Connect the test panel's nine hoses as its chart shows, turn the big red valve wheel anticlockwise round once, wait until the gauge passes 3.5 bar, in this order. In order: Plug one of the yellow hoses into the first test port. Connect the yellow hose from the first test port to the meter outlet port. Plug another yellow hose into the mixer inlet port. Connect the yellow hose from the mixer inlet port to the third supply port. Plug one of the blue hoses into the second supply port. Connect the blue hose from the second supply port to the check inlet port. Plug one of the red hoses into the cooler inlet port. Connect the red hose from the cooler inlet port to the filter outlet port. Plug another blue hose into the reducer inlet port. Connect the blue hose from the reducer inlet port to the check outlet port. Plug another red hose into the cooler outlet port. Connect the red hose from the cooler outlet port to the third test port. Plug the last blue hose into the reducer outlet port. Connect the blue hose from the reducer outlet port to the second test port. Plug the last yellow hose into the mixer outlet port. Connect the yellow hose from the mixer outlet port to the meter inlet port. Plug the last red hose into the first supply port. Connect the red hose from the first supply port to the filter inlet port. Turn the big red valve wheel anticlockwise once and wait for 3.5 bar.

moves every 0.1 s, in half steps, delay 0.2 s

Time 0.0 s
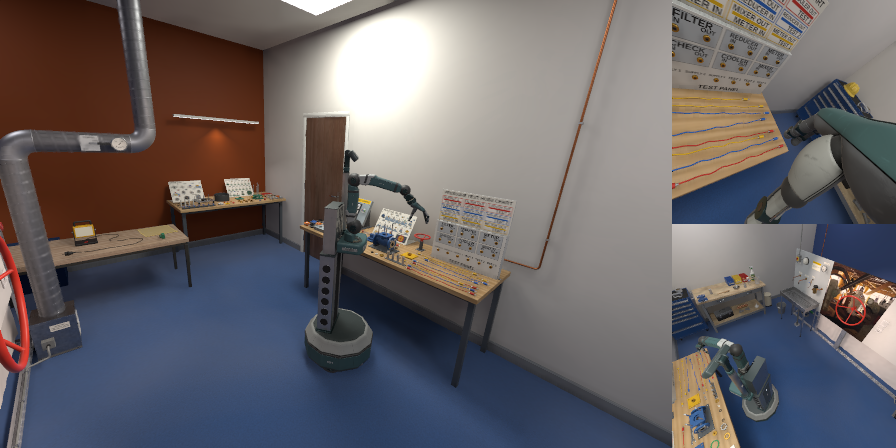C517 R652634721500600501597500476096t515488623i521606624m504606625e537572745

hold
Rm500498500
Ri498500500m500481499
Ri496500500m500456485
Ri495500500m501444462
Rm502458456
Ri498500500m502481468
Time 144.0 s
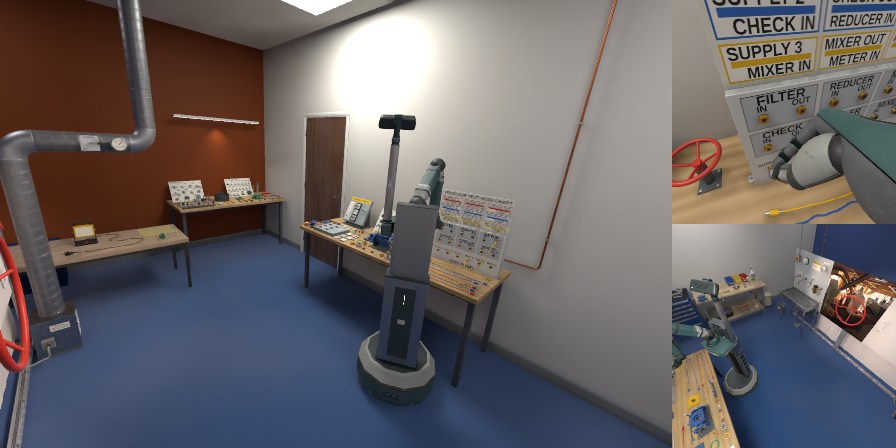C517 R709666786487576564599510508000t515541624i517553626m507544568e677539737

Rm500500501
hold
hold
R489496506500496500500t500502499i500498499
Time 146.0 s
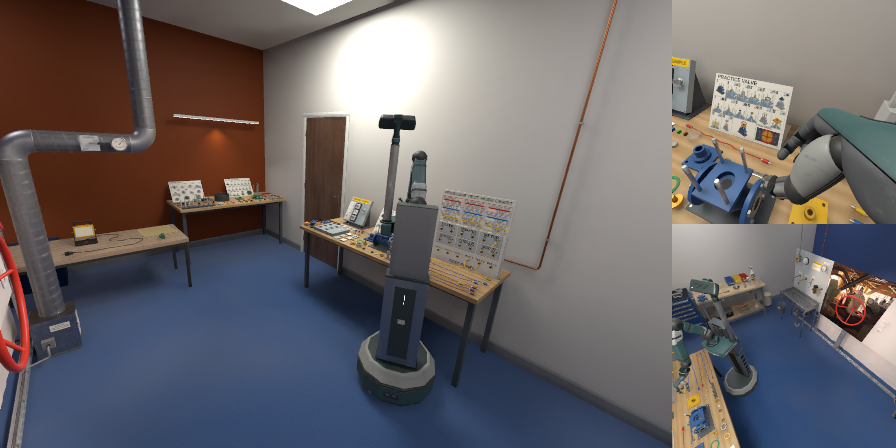C517 R639649813455580540570503572014t515527624i516568626m507544574e642527735

R380474501501470499500
R384476502500470497500
R391478500500472497500
R405480500500478500500
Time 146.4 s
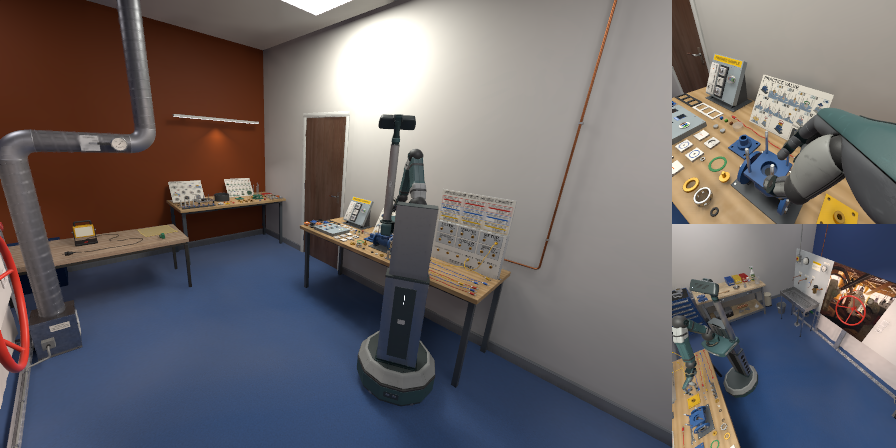C517 R617644813450581531554502584014t515527624i516568626m507544574e636525731

R421484499500482500500
R442488500501486499500
R462492499500490500500
R479496499
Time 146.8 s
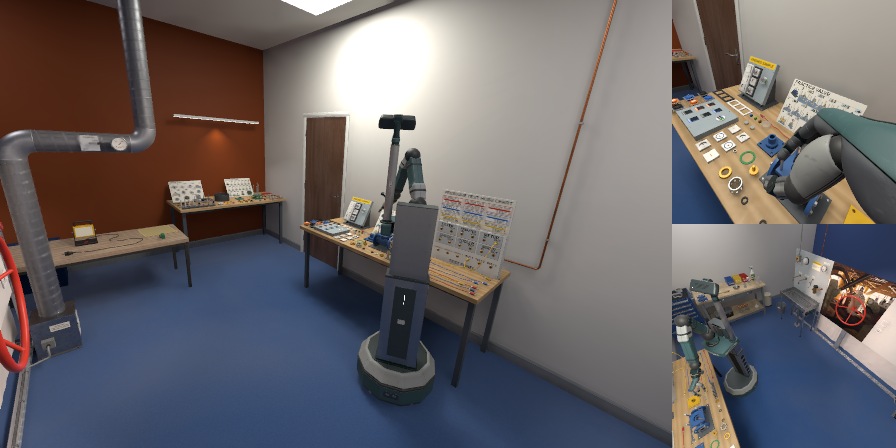C517 R599640813447582522540501592014t515527624i516568626m507544574e630524729

hold
hold
hold
B498500497
B493500488
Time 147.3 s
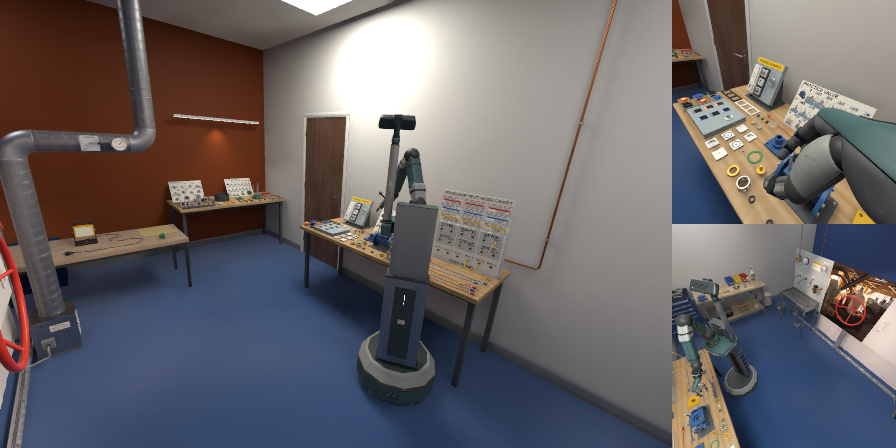C517 R596640813446582521538501593014t515527624i516568626m507544574e629524728

B486500474
R501498499 B478501460
R503498497 B471501448
R503498497 B466502439
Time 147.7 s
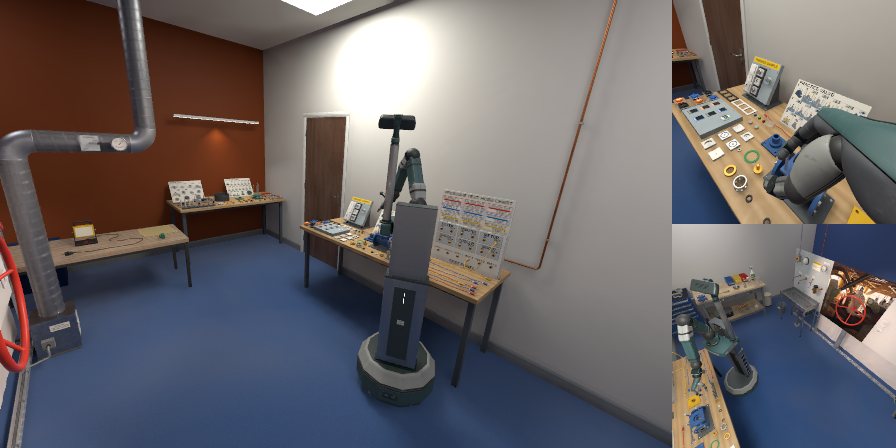C517 R599640812447582523541501591014t515527624i516568626m507544574e629524726

B462503431
B459503427
B458503426
B458503425
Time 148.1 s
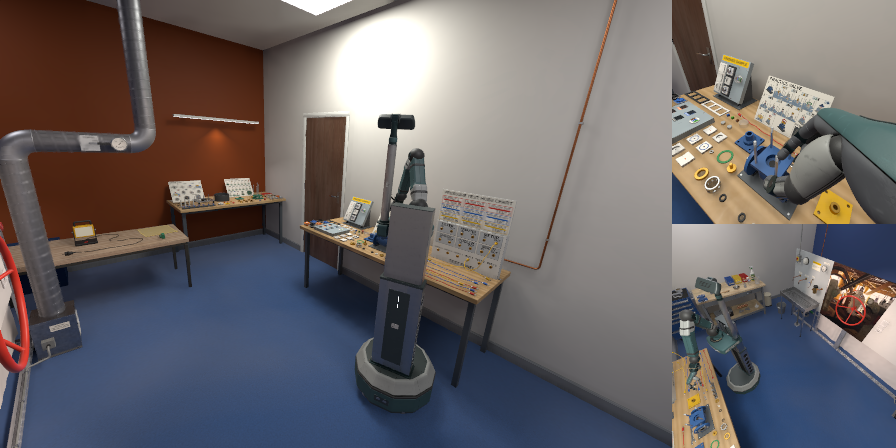C517 R618640802452582532556501583014t515527624i516568626m507544574e632524712

R501500501500500500500 B458503426
B461503431
B465503439
R500500500 B470502450
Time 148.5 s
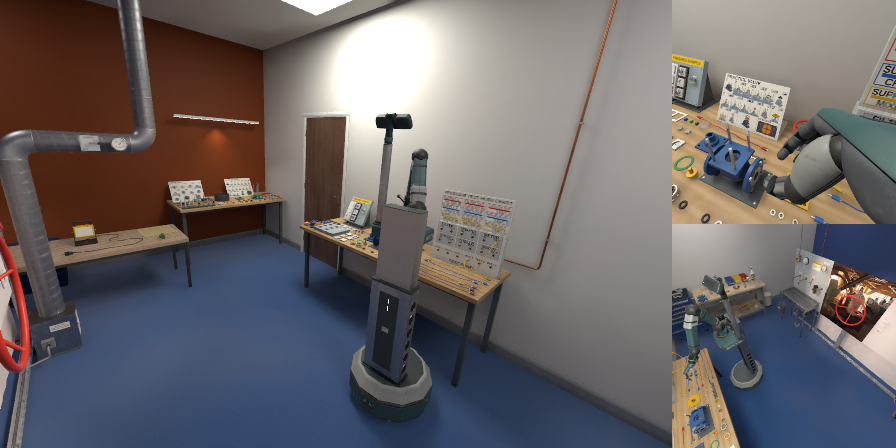C517 R639640786460582542573501568014t515527624i516568626m507544574e632524695

B476502462
B484501473
R501502501 B492501486
R500502503 B500501492
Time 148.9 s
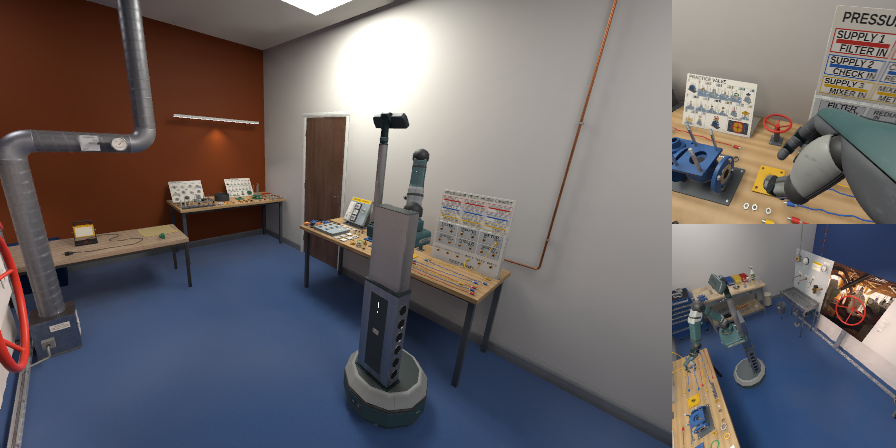C517 R651639771468582548584501555014t515527624i516568626m507544574e630524683

B508501485
B516500468
R506500500 B523500451
R507502501 B528499440
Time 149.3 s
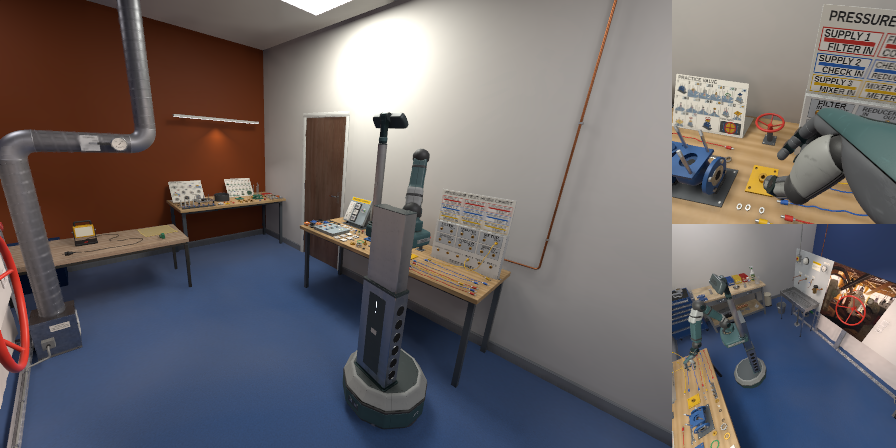C517 R655639769469582549586501552014t515527624i516568626m507544574e631524681

R504502501 B532499432
B534498428
B534498429
B531498435
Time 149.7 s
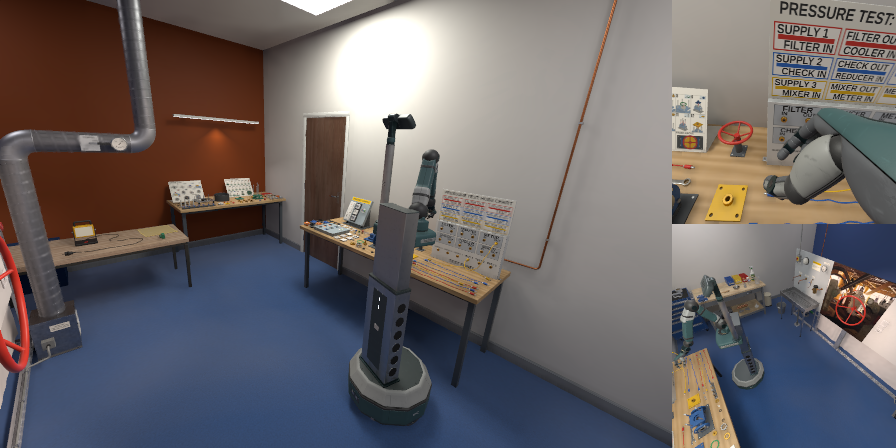C517 R686640765478582553593501537014t515527624i516568626m507544574e648524683

B526499445
B519499459
R496498499 B511500476
R496498499
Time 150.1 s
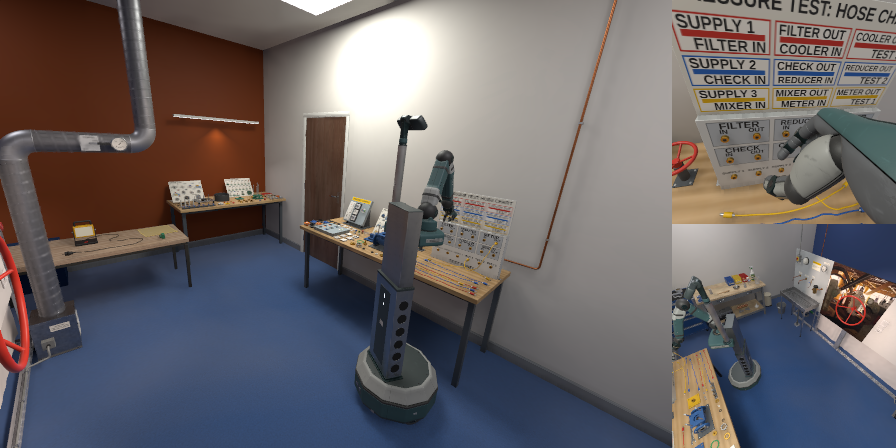C517 R720640755488582556598501519014t515527624i516568626m507544574e667524681

R494498500
hold
hold
hold
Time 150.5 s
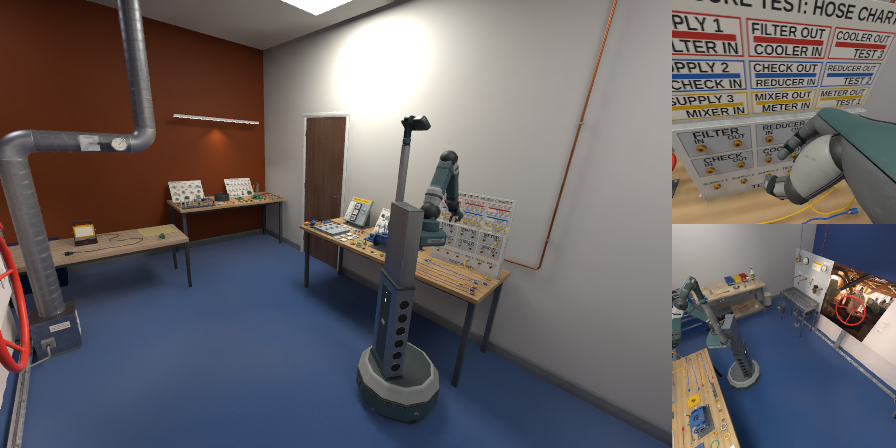C517 R727640751491582557599501515014t515527624i516568626m507544574e671524680

hold
hold
R496512507500498500500
R495528514499496499500
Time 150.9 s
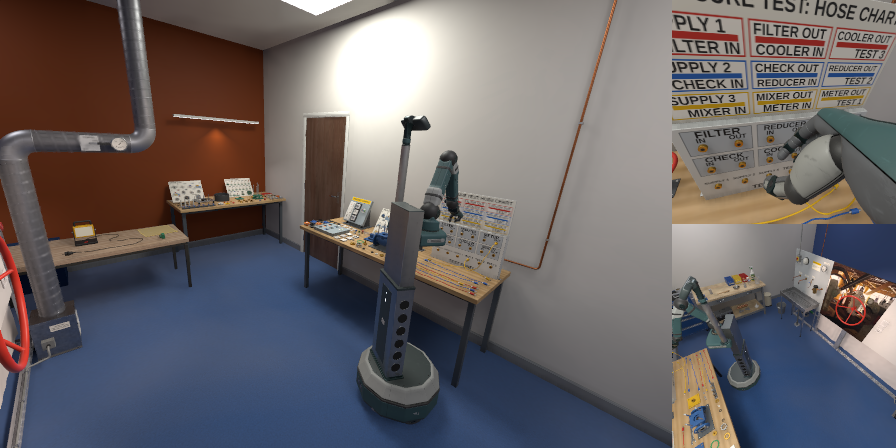C517 R727640751490582557599501515014t515527624i516568626m507544574e671524680

R491544524497492500500
R485560533497490500500
R481578543496488499500
R477590550496486499500
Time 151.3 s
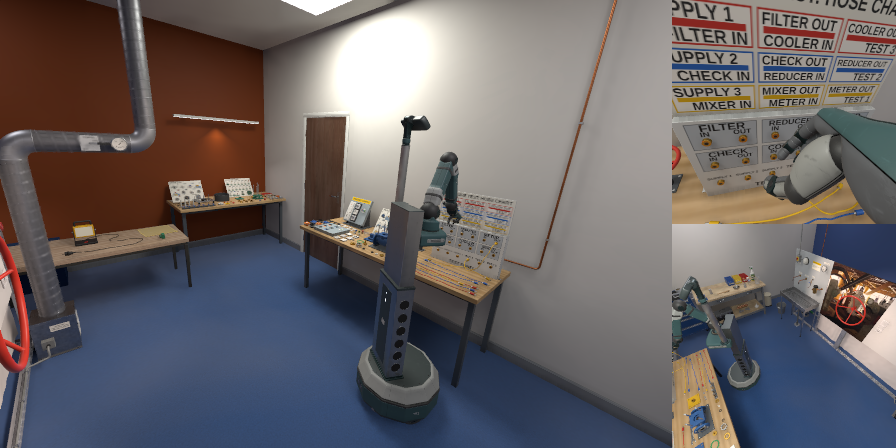C517 R725645754489582556598501518014t515527624i516568626m507544574e674527685

R475596554496484499500
R475598554494484497500
R474600553494484497500
R474602556496484499500
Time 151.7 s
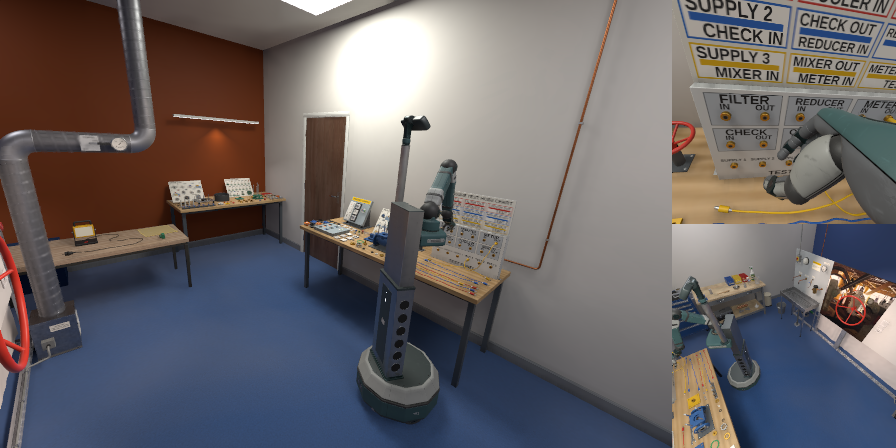C517 R720664765484584551596501528014t515527624i516568626m507544574e682540700

R474600556496486499500
R475600554496486499500
R475600554496486499500
R474598553497486497500
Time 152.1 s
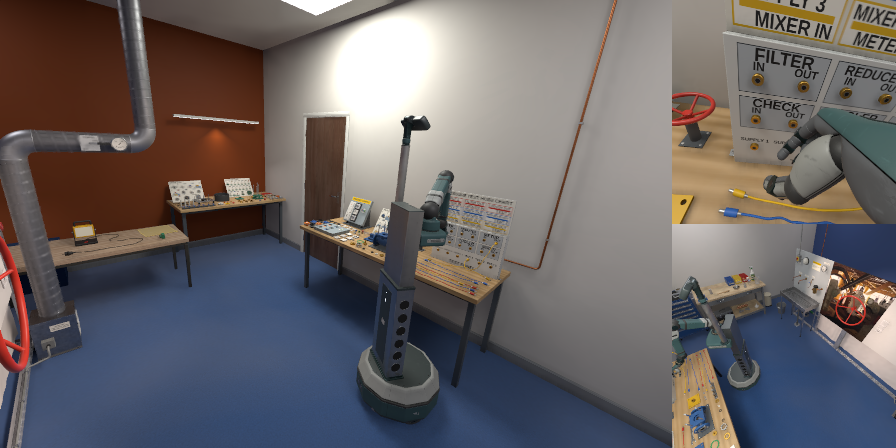C517 R714689778479587544591502541014t515527624i516568626m507544574e686564718

R478596546497488497500
R482592538497490497500
R489580526499494499500
R497566511499496499500
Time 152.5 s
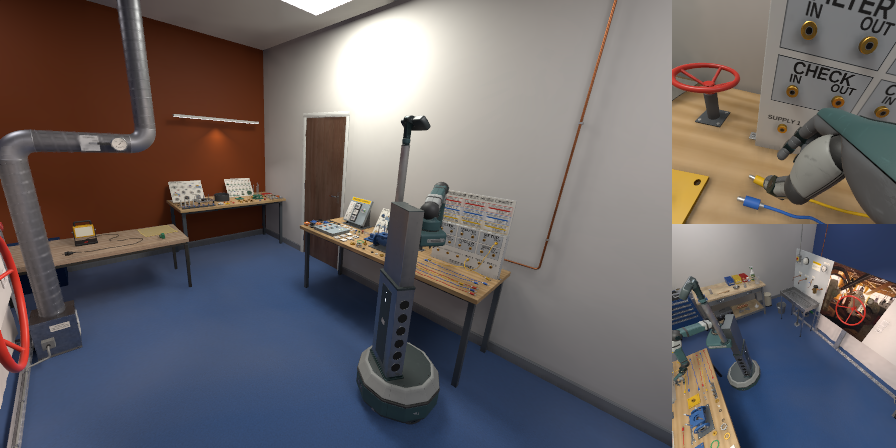C517 R709709787476589540587502549014t515527624i516568626m507544574e685579726

R500546503
R500530500
R501514499
hold
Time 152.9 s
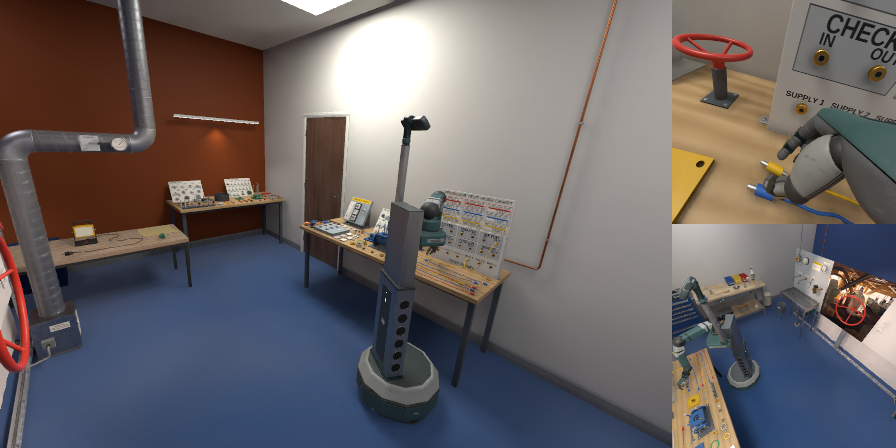C517 R707723791475589537585502552014t515527624i516568626m507544574e685594729

hold
hold
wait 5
R510508504501502501500
R517520508501504501500
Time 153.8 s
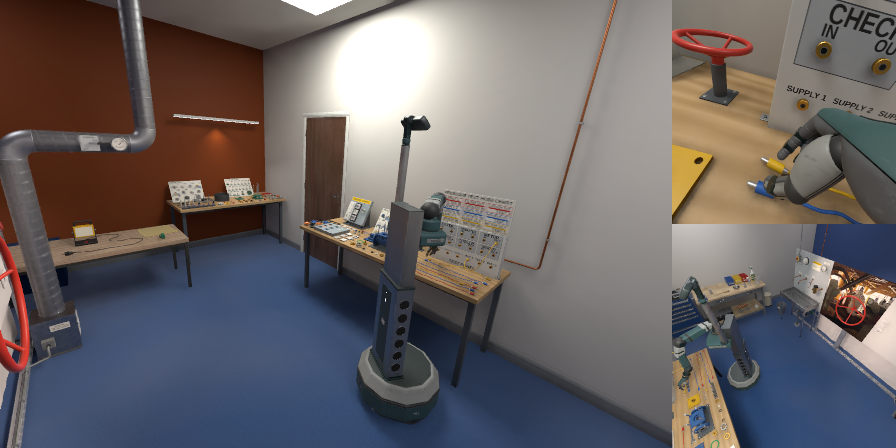C517 R708725791475589538586502552014t515527624i516568626m507544574e685596729

R523530511501504501500
R527534512501504501500
R521532510
R514530505501502499500
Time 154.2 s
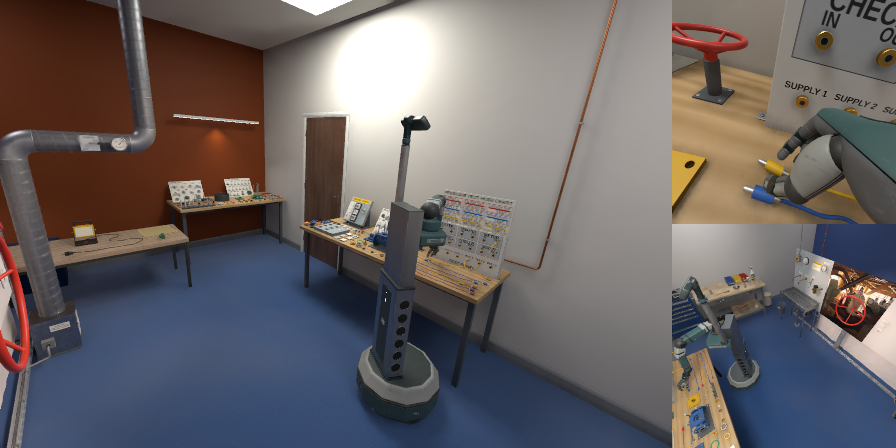C517 R711729793476589539587502550014t515527624i516568626m507544574e686601728

R507524501
R503518500
hold
R501502499
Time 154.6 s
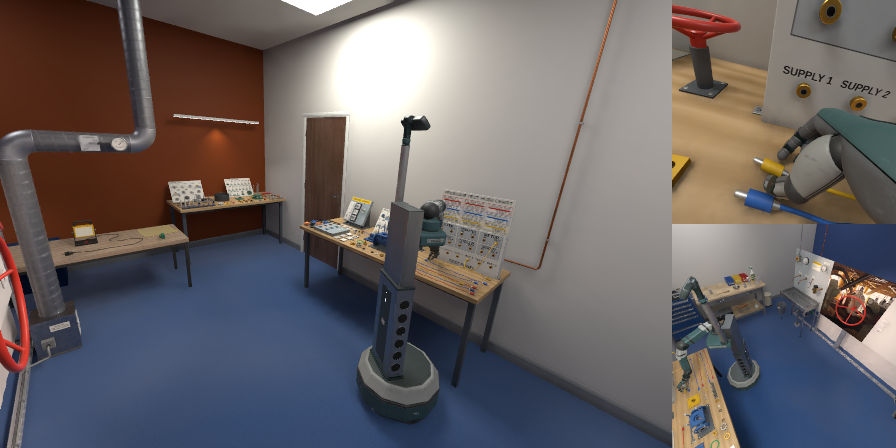C517 R714736794476589540587502548014t515527624i516568626m507544574e687609728

hold
Ri499500500
Rt500503500i499496500
hold
Rt500503500i500496500
Rt500503500i500495500
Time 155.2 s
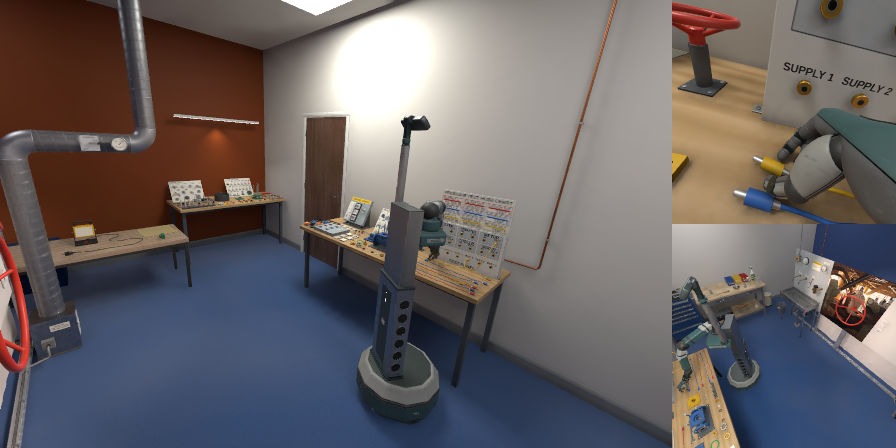C517 R714737794477589540588501548012t515528624i515566626m507544574e687610727

Rt500503500i501495500
Ri501495500
Rt500503501i501494500
Ri500494500
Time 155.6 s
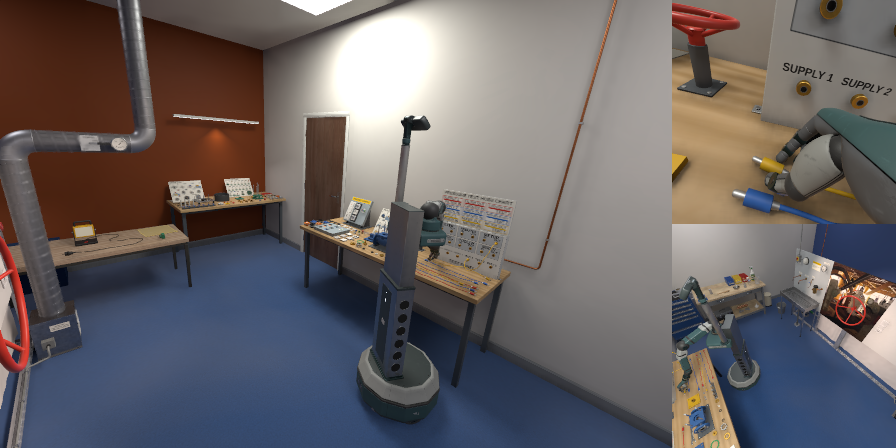C517 R714737794477589540588501548007t515531624i515562626m507544574e687610727

Rt500501500i500496499
Rt501509497i502489496m500500498
Rt501517493i503483492m500500497
Rt502519493i503481492
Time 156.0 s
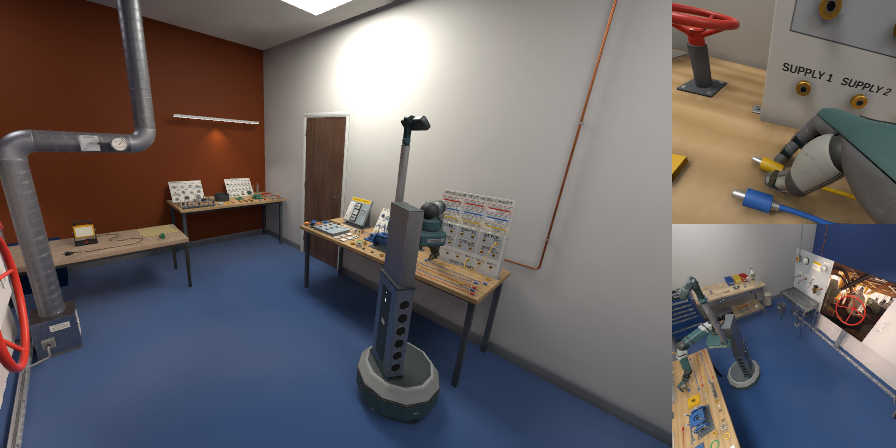C517 R714737794477589540588501548005t515532625i516559627m507544574e687610727

Rt502521493i503481493m500500497
Rt502517494i503484494m500500497
Rt501519493i503482493m500500497
Rt502520493i503481492m500500497
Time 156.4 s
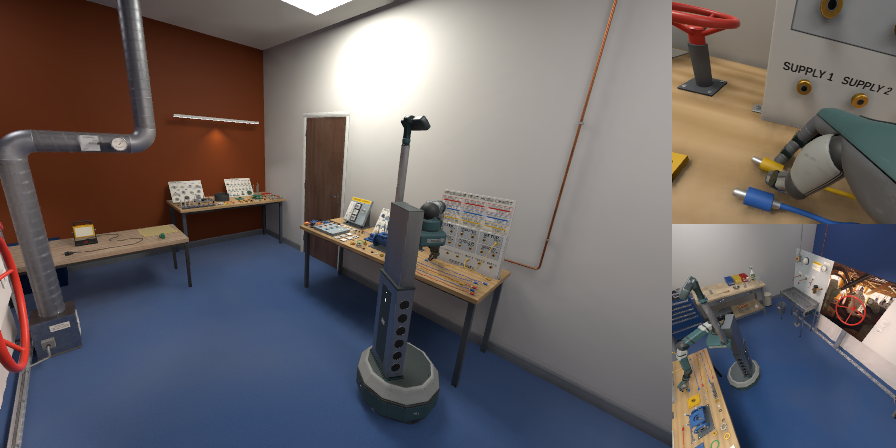C517 R714737794477589540588501548003t515533624i516557625m507544571e687610727

Rm500500497
R500500500m500500497
R500498500t502517494i501483493m500500497
R500496500t502516495i499484494m500500497
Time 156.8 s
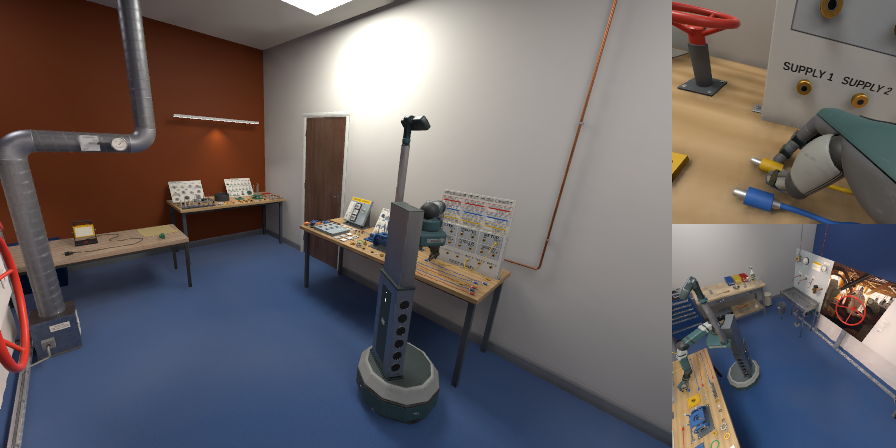C517 R714737794477589540588501548003t515533624i519557626m507544567e687610727

R500490500t503510497i498490496m500500497
R500480500t503509498i499491497m500501498
R500470500
R500462500
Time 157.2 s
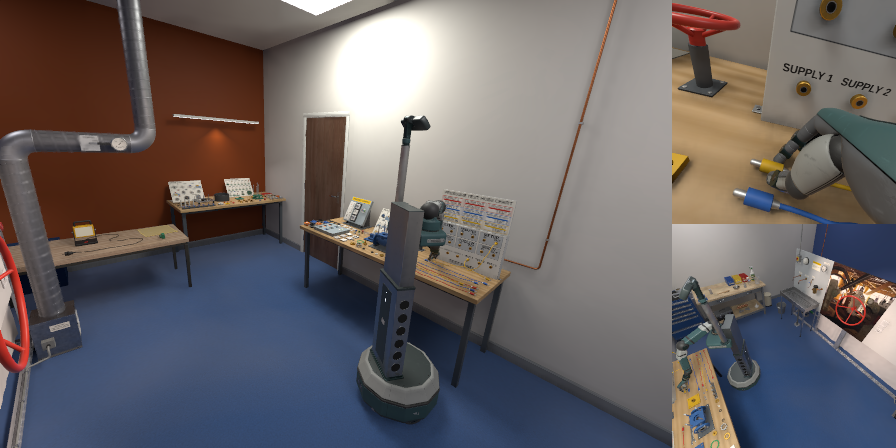C517 R714736794476589540588501548003t514533624i516558626m507544564e687609728

R500464500
R499478501
R499492501
hold
